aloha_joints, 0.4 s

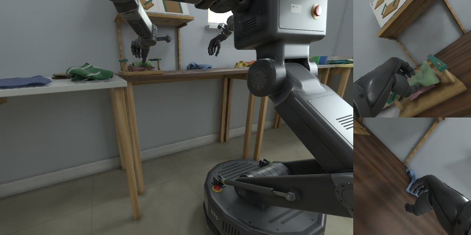R joints 126 39 -124 105 -121 42 -109, 599 -140 893, 17 4 -98, 96 24 18, 38, tips 15 20 124, 21 73 125, 4 73 125, -12 74 122, -28 75 109. L joints 86 95 -98 127 -14 -32 101, 500 399 871, 62 0 -78, -78 0 -62, 28, tips 15 -25 124, 21 -68 126, 4 -68 125, -13 -68 122, -27 -70 109. Torso joints 185. Base. Camera -452 625 848, 87 -38 -32, -41 -91 -3
[1.500, 1.666, -1.715, 2.209, -0.238, -0.560, 1.759, 0.29, 0.015, -0.025, 0.124, 0.021, -0.068, 0.126, 0.004, -0.068, 0.125, -0.013, -0.068, 0.122, -0.027, -0.070, 0.109, 2.204, 0.683, -2.168, 1.836, -2.111, 0.735, -1.894, 0.39, 0.015, 0.020, 0.124, 0.021, 0.073, 0.125, 0.004, 0.073, 0.125, -0.012, 0.074, 0.122, -0.028, 0.075, 0.109, 0.185, 0.000, 0.000, 0.000]

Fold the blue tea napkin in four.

[1.552, 1.743, -1.629, 2.281, 0.197, -0.550, 1.386, 0.29, 0.015, -0.025, 0.124, 0.021, -0.068, 0.126, 0.004, -0.068, 0.125, -0.013, -0.068, 0.122, -0.027, -0.070, 0.109, 2.203, 0.682, -2.169, 1.835, -2.111, 0.734, -1.894, 0.39, 0.015, 0.020, 0.124, 0.021, 0.073, 0.125, 0.004, 0.074, 0.125, -0.012, 0.074, 0.122, -0.028, 0.075, 0.109, 0.185, 0.000, 0.000, 0.000]
